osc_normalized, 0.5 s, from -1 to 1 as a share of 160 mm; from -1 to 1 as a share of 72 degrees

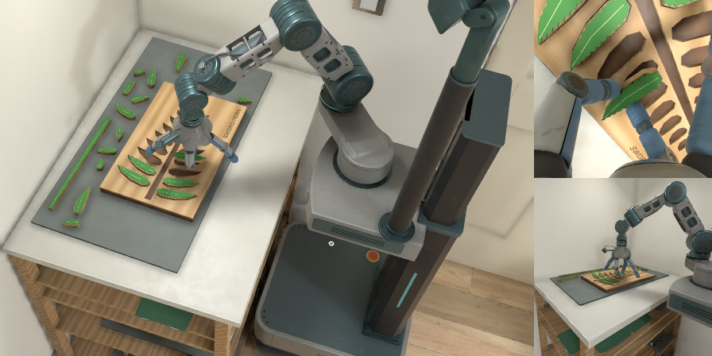R 496 98 75, 2 -5 -100, 24 -97 6, 17, tips 0 -18 157, 112 0 148, 0 19 158, -111 0 148. Base. Camera 91 1109 1491, 11 -58 -81, -95 -29 8

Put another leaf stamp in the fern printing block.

[0.028, 0.137, -0.015, -0.005, 0.000, 0.075, 0.96, 0.000, 0.000, 0.000, 0.000, 0.000, 0.000, 0.000, 0.000, 0.000, 0.000, 0.000, 0.000, 0.000, 0.000, 0.000]
